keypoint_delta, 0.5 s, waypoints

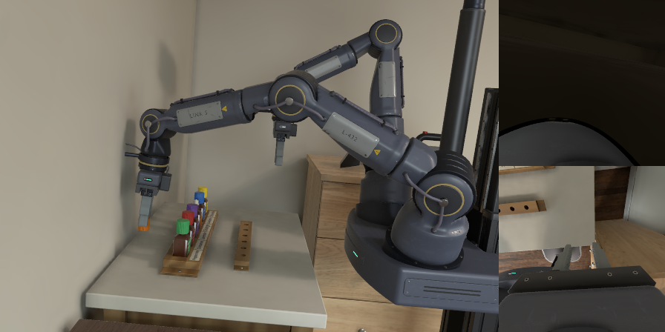R 106 210 1358, 1 100 0, 3 0 100, 40. L -216 320 1015, -11 99 -1, -8 0 100, 24. Base. Camera 383, 1 17 99, 100 -8 0

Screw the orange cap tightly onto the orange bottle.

R500500500 L550430564487499448544499509 B500500500
